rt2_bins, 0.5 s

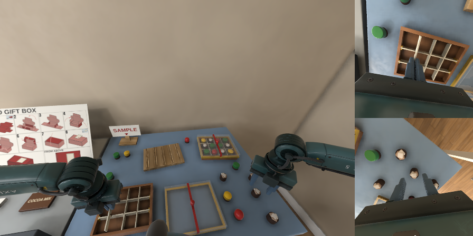R 301 -350 62, 0 0 -100, -70 -72 0, 44. L 315 189 55, 7 0 -100, 3 -100 0, 2. Base. Camera 117 -12 520, 83 -11 -55, -13 -99 0

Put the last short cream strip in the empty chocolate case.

0 128 128 128 128 128 128 153 128 127 123 128 126 124 255 128 128 128
